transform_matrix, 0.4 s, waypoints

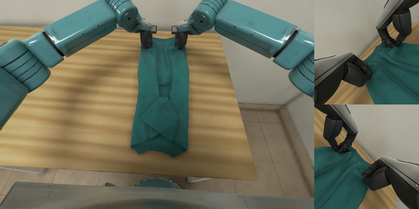R 669 -65 878, 0 7 -100, 98 18 1, 0, tips 14 51 119, 22 56 124, 3 57 124. L 673 69 878, 0 -7 -100, -98 19 -2, 0, tips 14 -46 121, 21 -53 124, 4 -54 123. Base. Camera 167 3 1267, 51 2 -86, 5 -100 0
right matrix: -0.182 0.983 -0.003 0.669 0.981 0.182 0.074 -0.065 0.074 0.010 -0.997 0.878; gripper: 0.000; thumb: 0.014 0.051 0.119; index: 0.022 0.056 0.124; middle: 0.003 0.057 0.124
left matrix: -0.192 -0.981 0.004 0.673 -0.979 0.191 -0.069 0.069 0.067 -0.017 -0.998 0.878; gripper: 0.000; thumb: 0.014 -0.046 0.121; index: 0.021 -0.053 0.124; middle: 0.004 -0.054 0.123
base: 0.000 0.000 0.000

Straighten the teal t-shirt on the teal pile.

right matrix: -0.180 0.984 -0.009 0.669 0.981 0.180 0.071 -0.066 0.072 0.004 -0.997 0.874; thumb: 0.020 0.073 0.105; index: 0.019 0.034 0.113; middle: 0.005 0.045 0.119
left matrix: -0.191 -0.982 -0.003 0.673 -0.979 0.191 -0.066 0.069 0.065 -0.010 -0.998 0.873; thumb: 0.020 -0.075 0.104; index: 0.019 -0.029 0.112; middle: 0.005 -0.043 0.119
